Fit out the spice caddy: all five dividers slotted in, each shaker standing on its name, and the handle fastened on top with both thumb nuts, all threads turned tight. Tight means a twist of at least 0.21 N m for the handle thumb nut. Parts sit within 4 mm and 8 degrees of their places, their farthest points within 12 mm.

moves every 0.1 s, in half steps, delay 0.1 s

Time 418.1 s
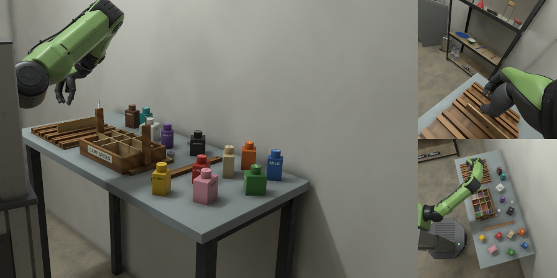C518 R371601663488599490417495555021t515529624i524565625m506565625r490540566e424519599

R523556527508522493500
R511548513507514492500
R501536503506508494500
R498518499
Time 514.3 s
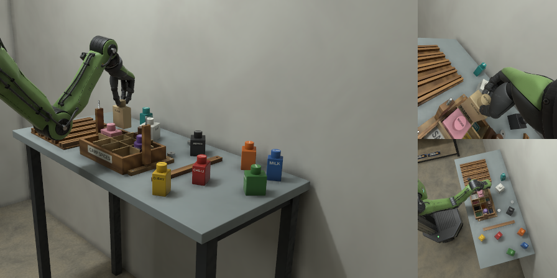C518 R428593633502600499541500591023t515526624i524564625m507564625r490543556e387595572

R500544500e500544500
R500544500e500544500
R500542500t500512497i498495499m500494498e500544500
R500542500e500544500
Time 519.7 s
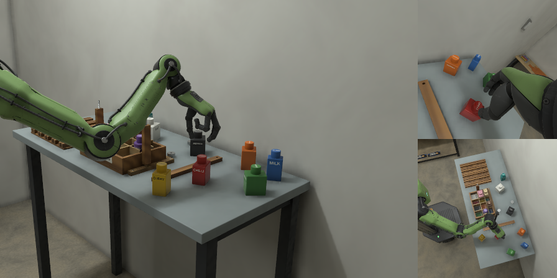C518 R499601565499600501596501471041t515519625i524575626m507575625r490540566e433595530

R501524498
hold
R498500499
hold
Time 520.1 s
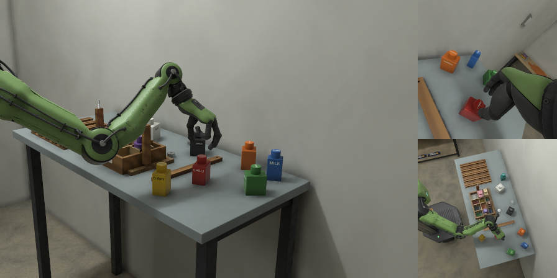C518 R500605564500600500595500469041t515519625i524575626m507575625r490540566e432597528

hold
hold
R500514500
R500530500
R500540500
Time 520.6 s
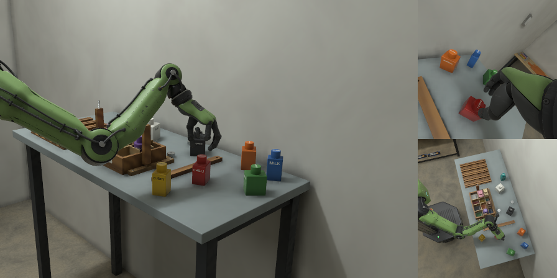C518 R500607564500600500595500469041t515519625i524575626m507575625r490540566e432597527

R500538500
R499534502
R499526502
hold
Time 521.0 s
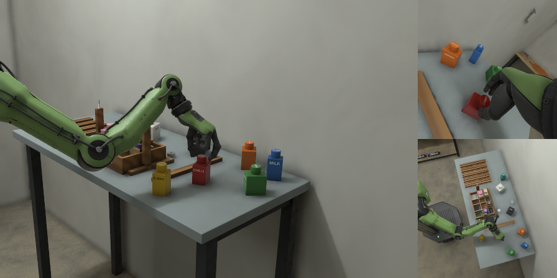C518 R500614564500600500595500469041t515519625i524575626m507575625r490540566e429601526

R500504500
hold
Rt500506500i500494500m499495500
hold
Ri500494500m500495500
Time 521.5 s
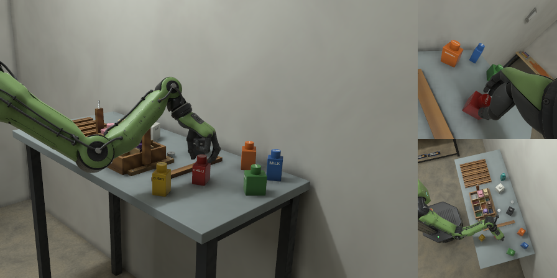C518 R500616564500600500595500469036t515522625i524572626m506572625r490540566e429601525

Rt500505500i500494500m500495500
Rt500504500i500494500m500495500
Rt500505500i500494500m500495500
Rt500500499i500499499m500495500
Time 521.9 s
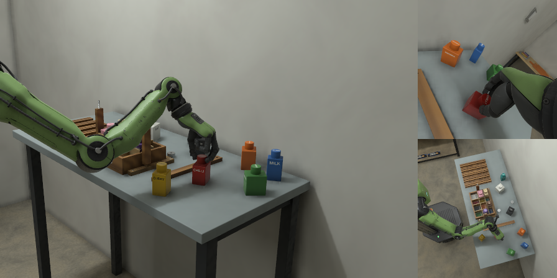C518 R500616564500600500595500469026t515526625i524566626m506566625r490540566e429601525

Rt500503499i500497499m500499500
Rt500508498i499495499m500498499r500500499
Rt501514497i499493499m500497498r500500497
Rt501511498i499495499m500498499
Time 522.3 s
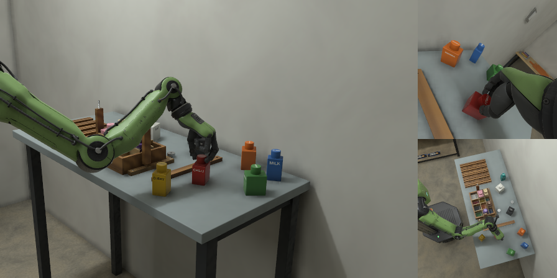C518 R500616564500600500595500469024t515526624i524565626m506565625r490540565e429601525

Rm500497499r500500497
Ri499494498r500500497
hold
Rr500500497
R500492500r500501497
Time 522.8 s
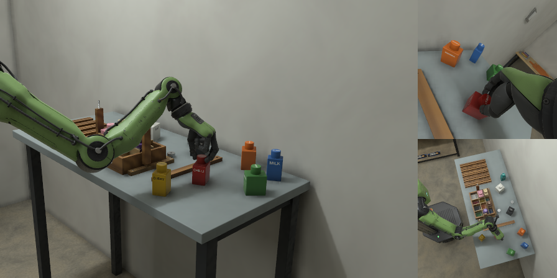C518 R500616564500600500595500469023t515527625i524565626m506565625r490540561e429601525

R500476500t502511497m500496498
R497458501500498496500r500501497
R494448503502494489500r500501498
R487450506501488482500t501511497i499493498
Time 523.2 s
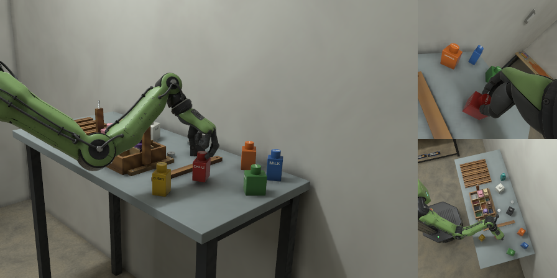C518 R500611564501600500595499470023t515527624i524565626m506565625r490541558e430600526

R482462508501482475500t501512497m500495498r500501499
R478476510501480470500r500501499
R478484510502478469500
R477486512502476469500
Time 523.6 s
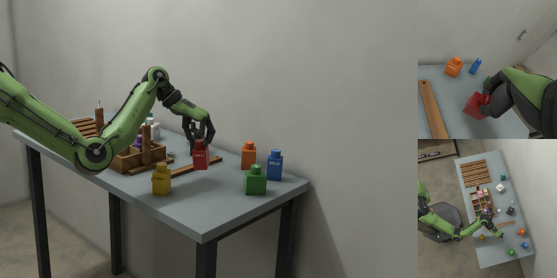C518 R497604566517599502597484480023t515527624i524565626m507565625r490543556e428602520

R475488511502476469500
R472490512504476470500
R472492512503474471500
R472492512503472471500
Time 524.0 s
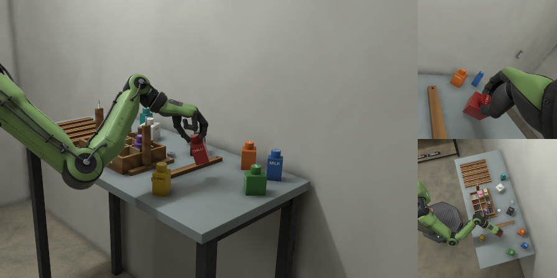C518 R493601568538592508593463496023t515527624i524565626m507565625r490543556e424606508

R472490512503472474500
R472488512502470476500
R473488514501468478500
R473488514501468478500
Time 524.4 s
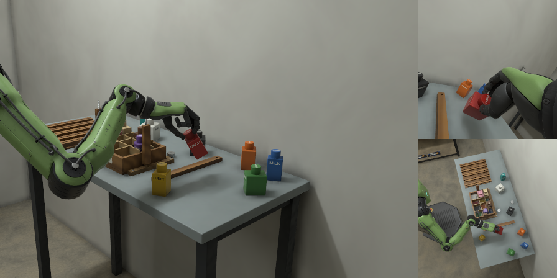C518 R488598570552583518583446513023t515527624i524565626m507565625r490543556e421604494

R473486514501466482500
R475484515500464484500
R476482518497464485500
R476478521495464488500t502512497
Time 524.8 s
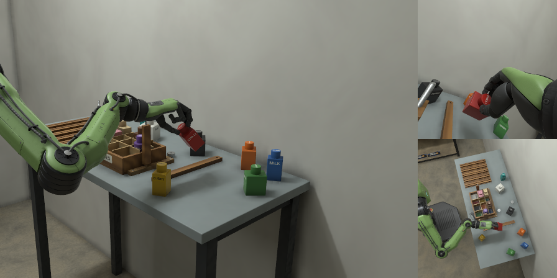C518 R483595574557576532569435531023t515527624i524565626m507565625r490543556e422592479

R475478523494462490500
R477478524492464493500
R482480522493468496500
R486482520495476497500
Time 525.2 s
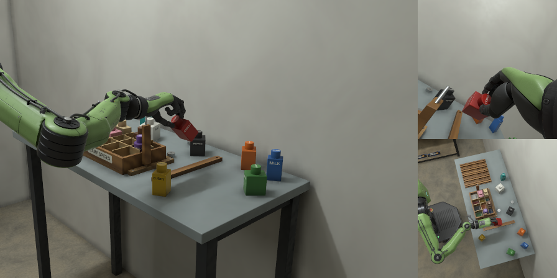C518 R478591579553573543553432550023t516527624i524565626m507565625r490543556e427572472

R489486515495482497500
R492492509497488498500
hold
hold
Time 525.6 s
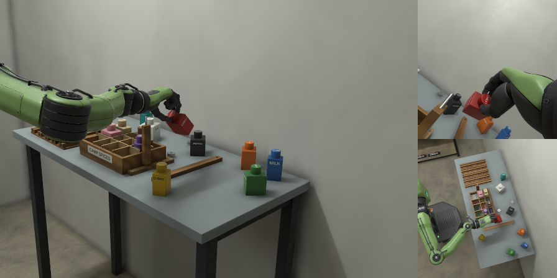C518 R476588582548574548544433560023t516527624i524565626m507565625r490543556e429561472

R500498500
hold
B500500505
B500500520
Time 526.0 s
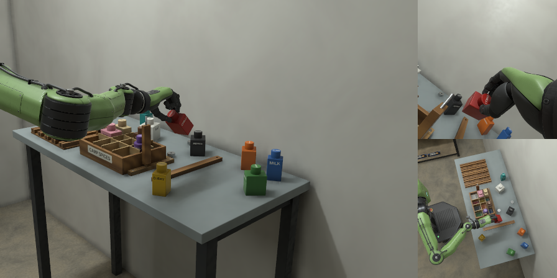C518 R476588582548574548544433560023t516527624i524565626m507565625r490543556e429560472

B500500539
B500500553
R498500503 B500500557
B500500550
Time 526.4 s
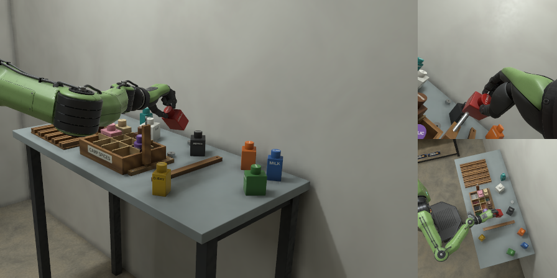C518 R471588596543574552538433563023t516527624i524565626m507565625r490543556e434560482

B500500534
hold
R501498498
hold
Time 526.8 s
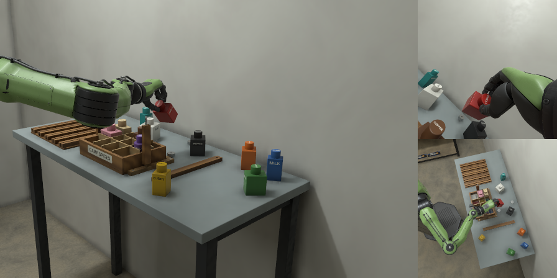C518 R463588612537574556532433567023t516527624i524565626m507565625r490543556e439560495

hold
hold
hold
R500502500
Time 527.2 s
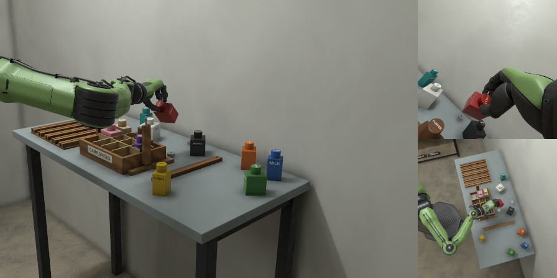C518 R464588612538574556532433567023t516527624i524565626m507565625r490543556e439560494

R500512500e500512500
R500526500e500524500
R499532502e502530501
R499526502e498528499
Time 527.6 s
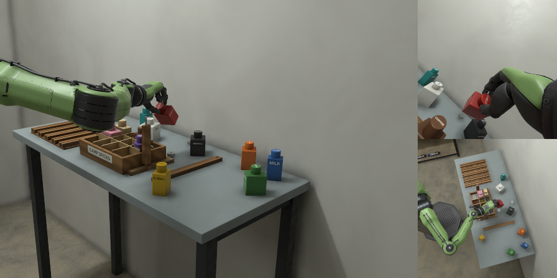C518 R464590611538574556532433567023t516527624i524565626m507565625r490543556e439563494

hold
R498500499
hold
hold
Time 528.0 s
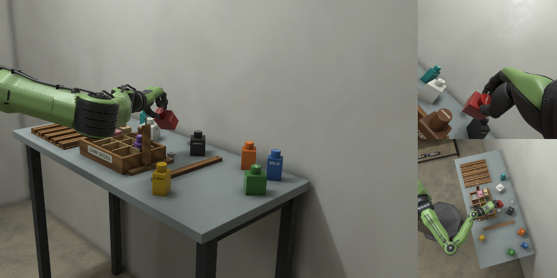C518 R464594612538574556532433567023t516527624i524565626m507565625r490543556e439566494

hold
R494498503498494499500
R487496506497488498500
R480492511492480498500
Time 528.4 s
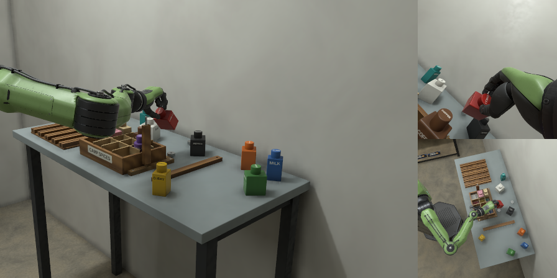C518 R463594612537574556531433568023t516527624i524565626m507565625r490543556e439566494

R473490514489476498500
R465486517487470499500
R460486516484466500500
R459484515481464501500
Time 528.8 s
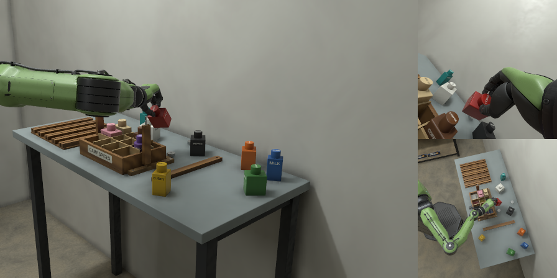C518 R458592614529577556518438576023t516527624i524565626m507565625r490543556e441553497

R460484514479464500500
R457484510479464500500t503512497i498492498
R458484505479466500500
R456484500479466500500
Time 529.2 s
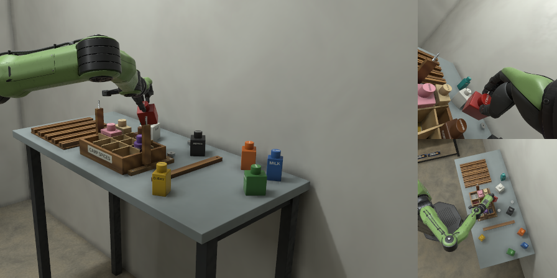C518 R449589617515585550497449586023t516527624i524565626m507565625r490543556e440534504

R458484496479466500500
R456484493478466499500
R458486489478466499500
R455486485476466498500t500513497m499496499
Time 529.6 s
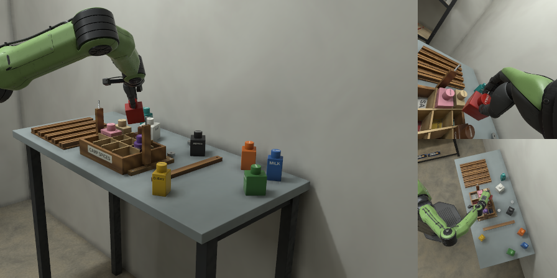C518 R440587616505592539475463590023t517527624i524565626m507565625r490543556e437520511

R457486482475468499500
R457486479475468499500
R457488475476468498500e473460531
R457492470476468498500
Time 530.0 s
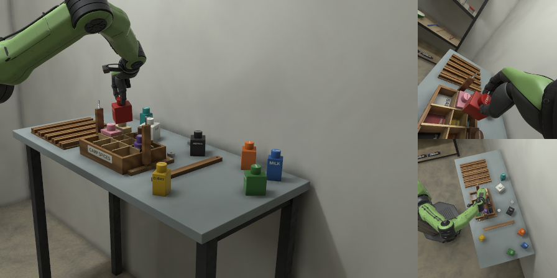C518 R431584612499597523454479586023t516527624i524565626m506565625r490543556e431509518

R460494470478470499500
R462508471479472500500
R469514477483476497500
R480526486489486498500
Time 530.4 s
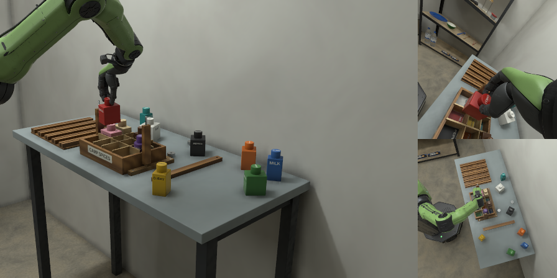C518 R422584605497600507436493577023t516527624i524565626m506565625r490543556e426502525

R490530494495494497500
R497522498498498499500
hold
hold
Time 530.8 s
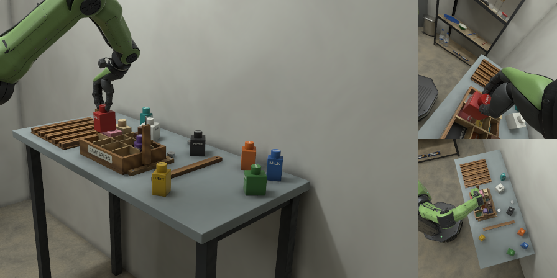C518 R420589603499600501431498572023t516527624i524565626m506565625r490543556e426501529

Rt500512497
hold
hold
R500500500500498500500
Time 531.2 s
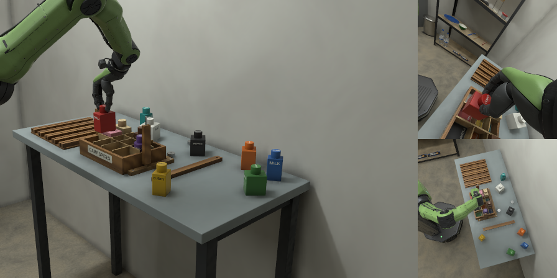C518 R419589603499600501431498572023t515527624i524565626m506565625r490543556e426501529

R501500498503496499500
R500500500503496499500
R500498500503496499500
hold
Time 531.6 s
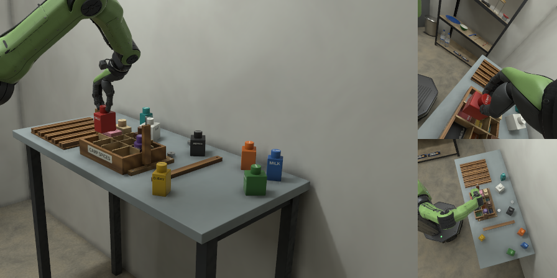C518 R420589603499600503429497571023t515527624i524565626m506565625r490543556e426502529

hold
hold
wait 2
R500504500
R500514500e499514502
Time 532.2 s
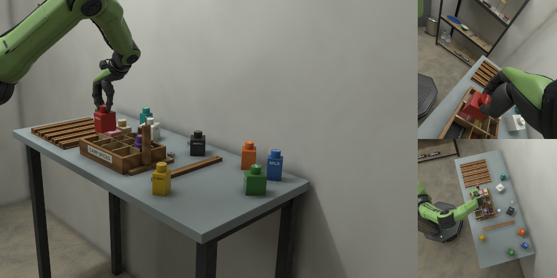C518 R420589603499600503429497570023t515527624i524565626m506565625r490543556e426502529

R500530500e499530502
R500546500e501542503
R500552500e502546504
R498548499e501544503
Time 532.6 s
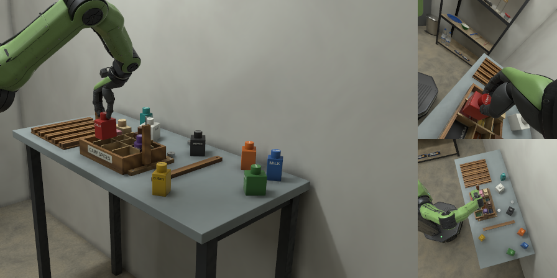C518 R420596603499600503429497570023t515527624i524565626m506565625r490543556e427507529

R497540501e497540501
R499538502e497540501
R500542500e499542502
R500542500e499542502
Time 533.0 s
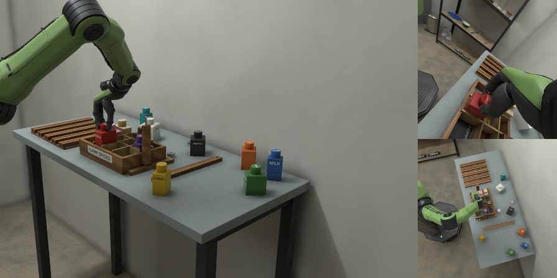C518 R420605603499600503429497570023t515527624i524565626m506565625r490543556e427516529

R500538500e498540499
R499526502e493534496
R499512502e495520497
hold
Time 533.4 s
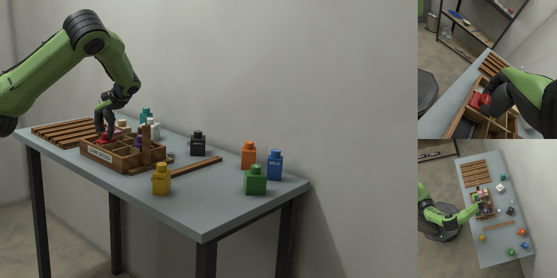C518 R420612603499600503429497570023t515527624i524565626m506565625r490543556e427524529

R498500499
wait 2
Rt501509498i499494498m500496498
Rt500503500i500498500m500499500
R498498499t500499500i500501500m500501500
R500496500t500498500i500502500m500502500
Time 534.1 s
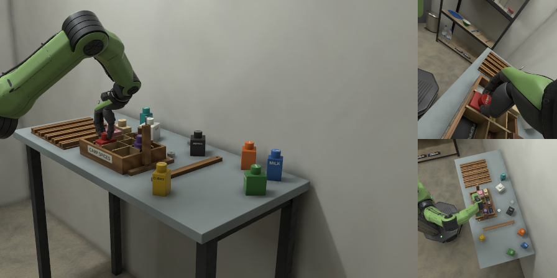C518 R420612603499600503429497570024t515527624i524565626m506565625r490543556e426525529

R500492500t500497500i500504500m500504500
R500486500t500496500i500505500m500504500
R500476500t500495500i500507500m500506500r500498504
R500466500t500497500r500499505
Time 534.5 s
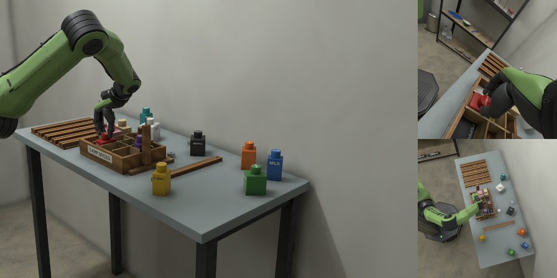C518 R420611603499600503429497570031t515523625i524569626m506569625r490543556e426524528

R500462500501500498500m501503500r500499505
R500464500i500500499r500499506
R500472500r500499505
R500482500r500499504
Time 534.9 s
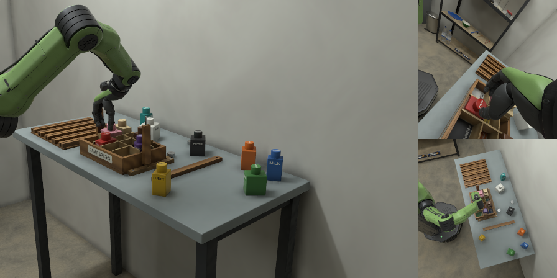C518 R420604603500600503429497570038t514520625i524573626m506573625r490541562e423521526

hold
Rr500500501
R499500502
Re497500501
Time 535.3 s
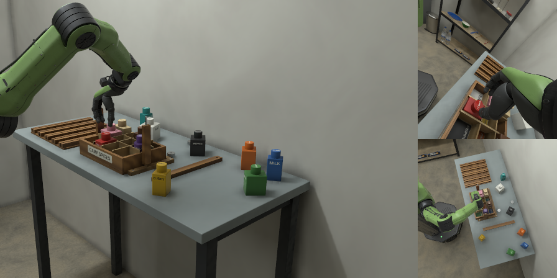C518 R420601603500600504429497570038t514520625i524573625m506573625r490540565e422520525

Re495504497
hold
hold
R502486501501502498500e489504491
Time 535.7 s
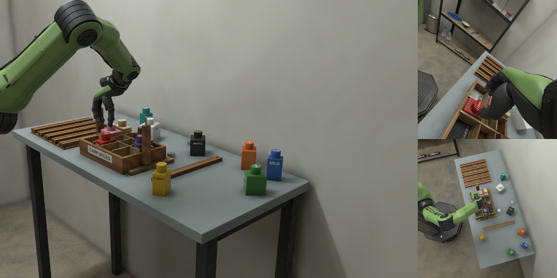C518 R420601603500600503429497570038t514520625i524573625m506573625r490540566e423519526

R504474500
R519462504500508500500
R537458508499514502500t501499500i500501501m500501500
R561468515499520506500e510510503
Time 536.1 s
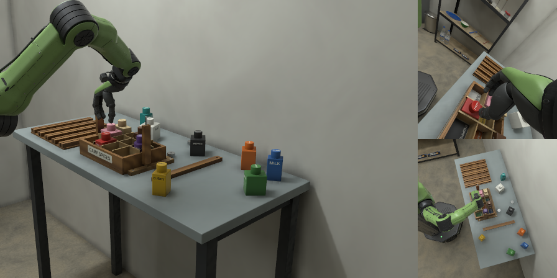C518 R421597603500600504430497572038t514520625i524573625m506573625r490540566e421519524

R580478517498526508500i500501500
R594490518498530508500
R591502514498530508500
R582504511497526505500
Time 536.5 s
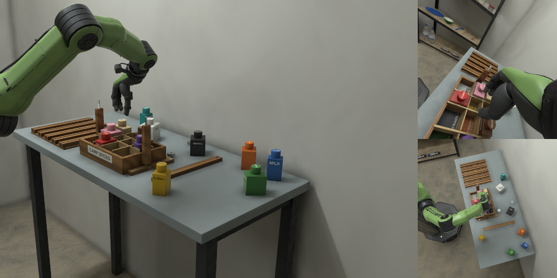C518 R436592606496600503444495583040t515519625i524574625m507574625r490540566e424522526

R569504508498522503500
R553502505499518502500e514514513
R537502503500514500500e506516506
R518504501
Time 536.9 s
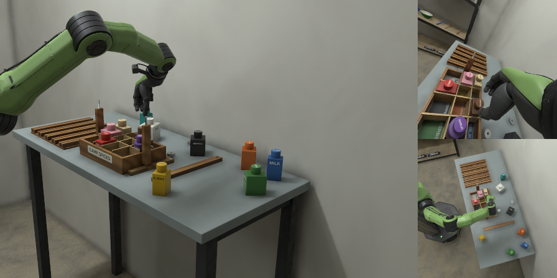C518 R451592608493600503458494591040t515519625i524574625m507574625r490540566e429525529

hold
hold
hold
hold
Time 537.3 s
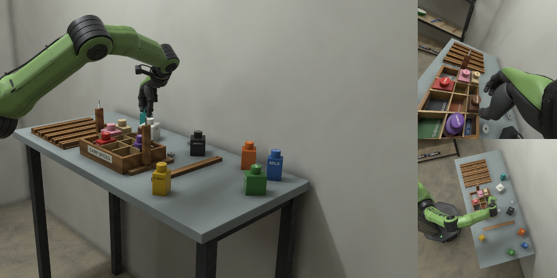C518 R453593608493600503461495592040t515519625i524574625m507574625r490540566e429527529

R500496500
R500482500e500482500
R500464500e500464500
R500456500e502456501
